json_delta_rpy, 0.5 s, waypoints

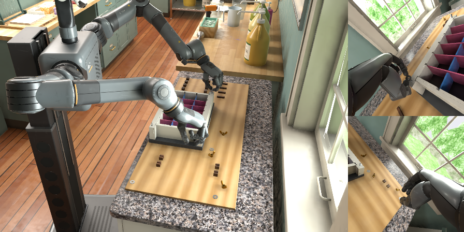R 520 -378 215, -1 0 -100, 100 10 -1, 14, tips 17 32 124, 25 62 124, 6 62 125, -13 40 67. L 645 151 105, 15 -14 -98, -72 66 -20, 4, tips 17 -30 108, 25 -57 109, 6 -44 68, -13 -41 60. Base. Camera 474 -1245 874, -1 84 -55, 100 2 0

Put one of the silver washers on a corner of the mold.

{"right": {"position": {"x": 0.0, "y": -0.1, "z": 0.1}, "thumb": {"thumb_x": 0.1, "thumb_y": -0.2, "thumb_z": 0.0}, "index": {"index_x": -0.3, "index_y": 0.0, "index_z": 0.0}, "middle": {"middle_x": 0.0, "middle_y": 0.1, "middle_z": 0.0}, "ring": {"ring_x": -0.2, "ring_y": 0.2, "ring_z": -0.6}}, "left": {"position": {"x": 0.8, "y": 0.1, "z": -8.3}, "rotation": {"roll": 4.2, "pitch": 4.1, "yaw": 0.6}, "grip": 0.00, "thumb": {"thumb_x": 2.0, "thumb_y": -4.0, "thumb_z": -1.0}, "index": {"index_x": 0.0, "index_y": 2.7, "index_z": -1.4}, "middle": {"middle_x": 0.0, "middle_y": 0.0, "middle_z": 0.1}, "ring": {"ring_x": 0.0, "ring_y": 0.0, "ring_z": 1.0}}, "base": {"forward": -0.1, "left": 0.0, "turn_left": 0.0}}
